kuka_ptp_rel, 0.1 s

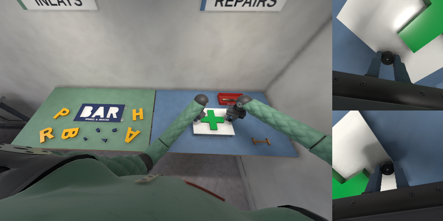R joints 43 53 -68 98 60 -77 -127, 702 -348 65, 0 0 -100, -16 -99 0, 26. L joints 15 -5 -31 94 3 -109 167, 654 -91 65, 0 0 -100, -72 -69 0, 26. Torso joints 930. Base. Camera 134 9 859, 56 13 -82, 22 -98 -1

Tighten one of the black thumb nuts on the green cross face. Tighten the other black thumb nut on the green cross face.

R: PTP_REL {A1 -0.85, A2 -0.25, A3 1.21, A4 -0.01, A5 -0.42, A6 -0.54, A7 8.68}
R: GRIP(17.2)
L: PTP_REL {A1 1.37, A2 1.95, A3 -2.36, A4 -0.01, A5 3.09, A6 0.16, A7 -6.76}
L: GRIP(17.2)
